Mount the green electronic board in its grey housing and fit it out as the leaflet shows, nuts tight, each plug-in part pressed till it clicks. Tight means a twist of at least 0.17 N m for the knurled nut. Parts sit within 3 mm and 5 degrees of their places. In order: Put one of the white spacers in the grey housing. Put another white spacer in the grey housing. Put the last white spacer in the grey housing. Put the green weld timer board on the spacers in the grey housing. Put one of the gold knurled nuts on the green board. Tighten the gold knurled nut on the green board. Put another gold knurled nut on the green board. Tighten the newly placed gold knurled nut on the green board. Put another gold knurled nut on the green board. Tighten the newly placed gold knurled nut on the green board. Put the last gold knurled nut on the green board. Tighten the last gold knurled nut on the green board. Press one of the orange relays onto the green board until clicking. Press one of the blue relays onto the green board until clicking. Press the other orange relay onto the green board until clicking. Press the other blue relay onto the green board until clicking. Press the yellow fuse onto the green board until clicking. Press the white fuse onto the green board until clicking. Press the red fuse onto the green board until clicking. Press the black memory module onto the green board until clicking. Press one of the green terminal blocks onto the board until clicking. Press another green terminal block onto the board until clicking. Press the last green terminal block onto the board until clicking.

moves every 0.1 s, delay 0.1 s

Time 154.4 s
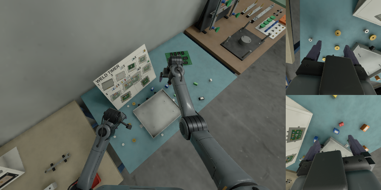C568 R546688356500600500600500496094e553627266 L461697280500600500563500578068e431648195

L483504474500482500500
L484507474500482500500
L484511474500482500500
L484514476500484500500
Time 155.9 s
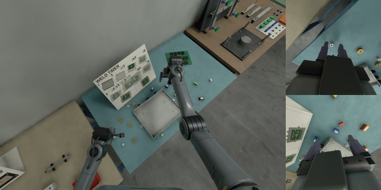C569 R546689356500600500600500496094e553627266 L448706261500600500521500598034e426640173

hold
L504506497
L507513494500500500486
L505516495
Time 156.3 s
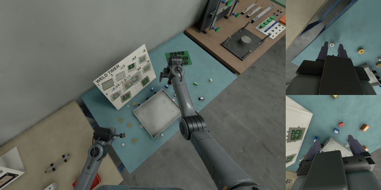C568 R546689356500600500600500496094e553627266 L449707260500600500521500598034e426640174

L502516498
L501510500
hold
hold
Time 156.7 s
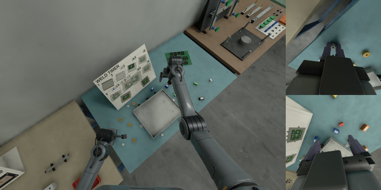C568 R546688356500600500600500496094e553627266 L450714259500600500521500598020e426640174

L499500500500500500487
hold
hold
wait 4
Re504501500
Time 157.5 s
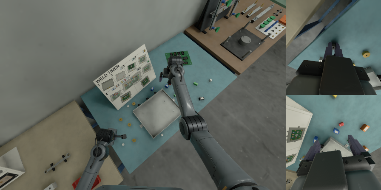C568 R546689356500600500600500496094e553627266 L450714259500600500521500598012e426640174

hold
Re507499501 L501500500
hold
Re507496504
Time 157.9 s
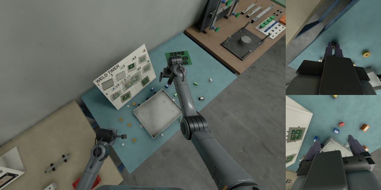C569 R545689356500600500600500496094e555627266 L450714259500600500521500598012e426640174

Re508494507
Re508493508
Re507492509
Re508490510
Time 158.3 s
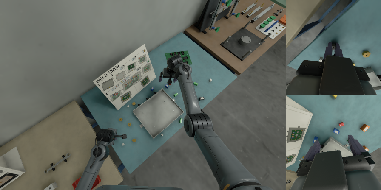C569 R545689356500600500600500496094e558624269 L450714259500600500521500598012e426640174

Re508487511
Re508485512
Re508484513
Re507483513
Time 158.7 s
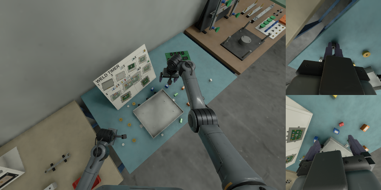C569 R546689356500600500600500496094e562619273 L450714259500600500521500598012e426640174

Re507481513
Re506480513
Re504480513
R500500500e502479513
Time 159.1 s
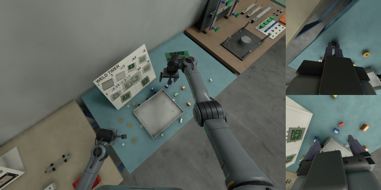C569 R546687353500600500600500497094e566610275 L452712255500600500520500598012e428638169

Re499479512
Re497480510
Re494481509
Re492482509
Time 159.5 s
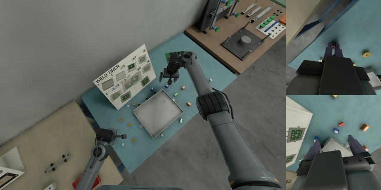C568 R546689356500600500600500496094e564603284 L450714259500600500521500598012e426640174

R503500496 L501495501
R509500489 L502485502500501500500
R516502478 L509476507500505500500
R524503469e545527478 L519471515499511500500e492508520
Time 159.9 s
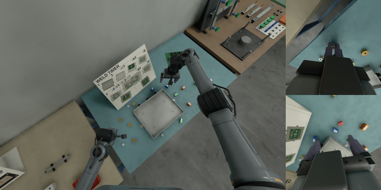C568 R547688354500600500600500496094e567601284 L451710260500600501521499598012e425640174

R527503467e552515479 L524475520499514501500e498511527
R526503467e550502482 L525485521500514500500e504511527
R523503468e545498482 L524492520500514500500e509510525
R525504465e544498479 L526495521500515500500e513511528
